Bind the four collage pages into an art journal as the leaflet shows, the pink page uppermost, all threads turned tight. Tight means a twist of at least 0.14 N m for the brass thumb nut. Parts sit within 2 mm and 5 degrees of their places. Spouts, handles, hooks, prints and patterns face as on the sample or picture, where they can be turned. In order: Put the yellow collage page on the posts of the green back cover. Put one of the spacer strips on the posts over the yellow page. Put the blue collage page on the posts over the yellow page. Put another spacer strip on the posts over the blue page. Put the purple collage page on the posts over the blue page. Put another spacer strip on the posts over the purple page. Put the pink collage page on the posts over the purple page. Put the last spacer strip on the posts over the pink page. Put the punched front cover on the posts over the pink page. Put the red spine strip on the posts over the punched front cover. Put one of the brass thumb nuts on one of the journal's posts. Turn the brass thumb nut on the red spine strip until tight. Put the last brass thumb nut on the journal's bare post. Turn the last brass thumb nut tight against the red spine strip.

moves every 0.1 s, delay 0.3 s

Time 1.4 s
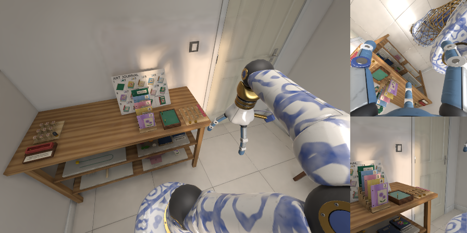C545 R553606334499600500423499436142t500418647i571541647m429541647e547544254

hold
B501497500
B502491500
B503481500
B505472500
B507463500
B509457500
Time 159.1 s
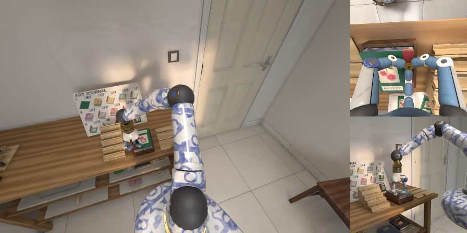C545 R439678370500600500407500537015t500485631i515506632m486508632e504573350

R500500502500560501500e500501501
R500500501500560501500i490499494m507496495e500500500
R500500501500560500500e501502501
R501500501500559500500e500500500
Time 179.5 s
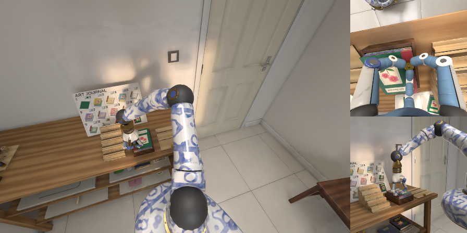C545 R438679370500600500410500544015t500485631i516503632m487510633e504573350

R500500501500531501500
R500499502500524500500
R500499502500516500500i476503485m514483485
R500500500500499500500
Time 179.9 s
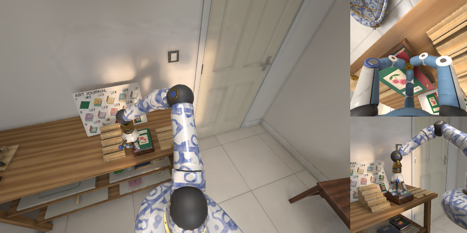C545 R438679370500600500439500580015t500486631i516503632m488510633e504573350

Rt500509494i475506485m513481484
Rm512481485
hold
hold
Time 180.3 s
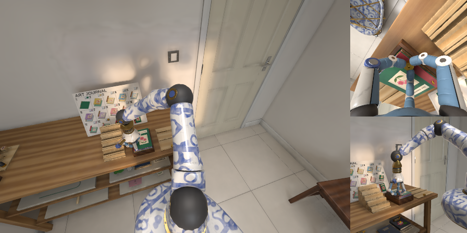C545 R438679370500600500449500586016t500485631i516502632m488512633e503572349

Rt500507496i480501487m511483488
Rt500503498i492499496m506493496
Rt500499500i500501500m500500501
Rt500499500i501501500m499501500
Rt500498500i502502500m498501500
Rt500498500i502502500m497501500
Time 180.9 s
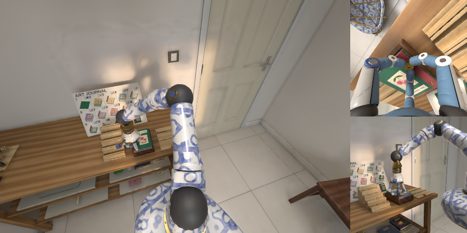C545 R438679370500600500449500586016t500485632i516502632m488511633e503573349

Rt500495500i504504500m495502500
Rt500493500i505507500m493501500
Ri503507500
Rm496499499
Rt500499501i500503500
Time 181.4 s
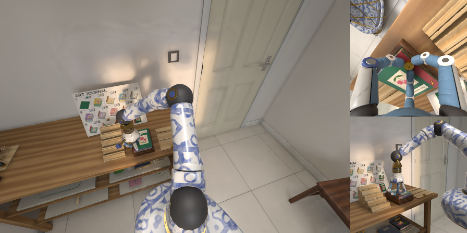C545 R438679370500600500449500586024t500480632i520505632m484513633e503572349

Rm499499500
hold
R500498500
R500497500
R501494500
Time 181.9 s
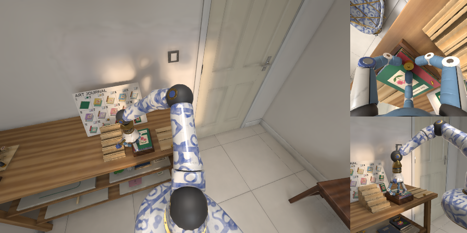C545 R438679370500600500449500586033t500476633i522511632m479512632e503572349

R503491500i499501500
R510490501500501500500
R518490503500502500500
R528492505500504500500
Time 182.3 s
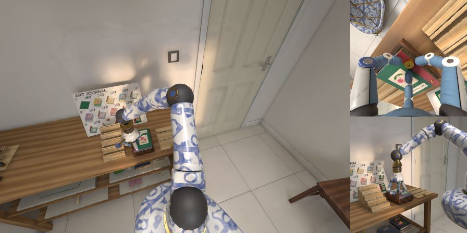C545 R439677370500600500449500586033t500476633i522511632m479512633e504572349

R538495505500505500500
R544497506500505500500
R547498507500505500500
R546501507500506500500
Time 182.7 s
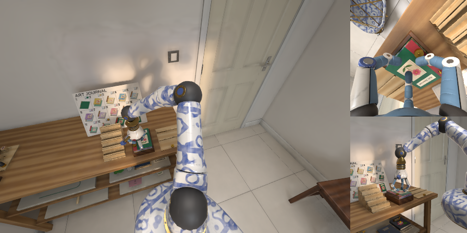C545 R448674371500600500453500588033t500476633i521512632m479512633e510568347

R544504506499506499500
R540508505499505499500
R537512505500504500500
R536514505500504500500
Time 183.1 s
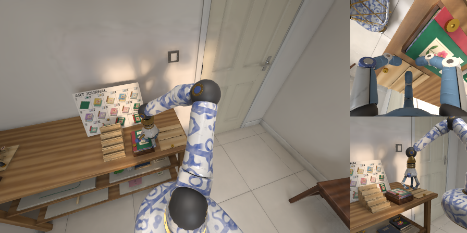C545 R467674373499600500460499592033t500476633i521512632m479512633e523564342

R535516505500504499500
R533515505500504499500
R529513504500504500500
R523510503500503500500e509502497
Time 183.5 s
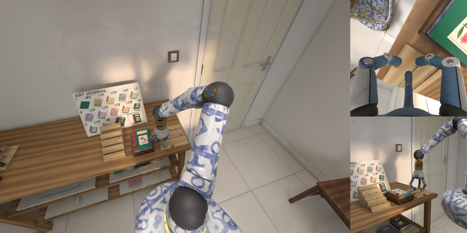C545 R483679375499600500466500594033t500476633i521512632m479512633e533564339

R516508502500502500500
R509504501
hold
hold
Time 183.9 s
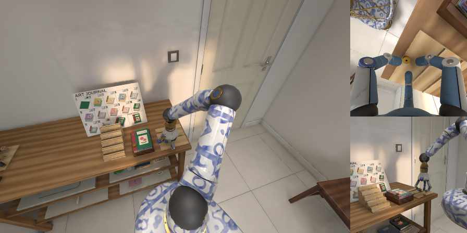C545 R494684377499600500471500596033t500476633i521512632m479512633e539566338

hold
hold
R500504501
R500508501501500499500
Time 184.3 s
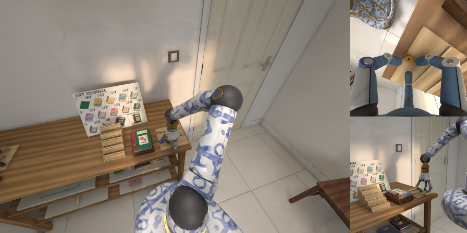C545 R495684377500600499471500596033t500476633i521512632m479512633e540566338

R500511500
R500511499e502509506
R500510500e506511506
R500508501500501500500e506510505
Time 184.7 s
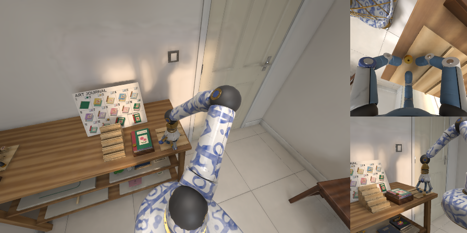C545 R495687377500600500471500596033t500476633i521512632m479512633e539567339

R500507500e503507503
R500505500
R500504500
hold
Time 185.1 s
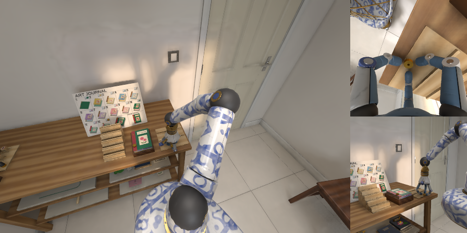C545 R495691377500600500472500596033t500476633i521512632m479512633e541572341

hold
hold
R500501500
Re505505501
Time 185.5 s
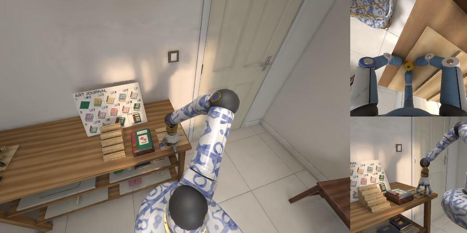C545 R495692377500600500472500596033t500476633i521512632m479512633e541573342

R500501499e508508501
Re507507501
R500502500i501500501
hold
R500501500
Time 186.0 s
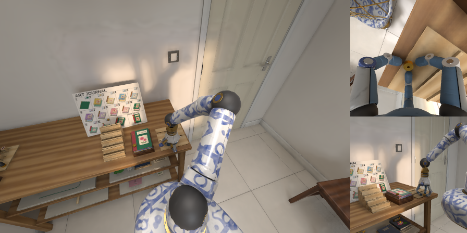C545 R495693377500600500472500596032t500476633i520512632m479512633e542574342

hold
Rt500503500i499499501m502499500
Rt500505500i497498501m504498501
Rt500505500i496498501
Rt500504500i496498501m504498501
Rt500503500i496498500m504498500
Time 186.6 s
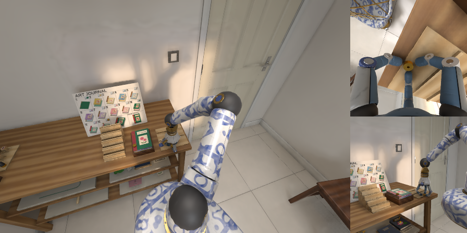C545 R495693377500600500472500596030t500477633i520512632m480511632e543575342

Rt500503500i496497500m505498500
Rt500504500i496497500m504498500
Rt500499499i500500501m500499500
Rt500501498i498499498m502498498
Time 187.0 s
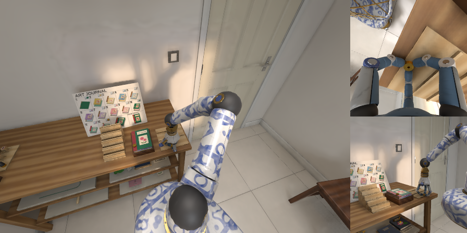C545 R495693377500600500472500596020t500482633i515509632m485509633e543575342

R500501500t500503496i495497496m505497496
Rt500505497i494497496m507496496
hold
hold
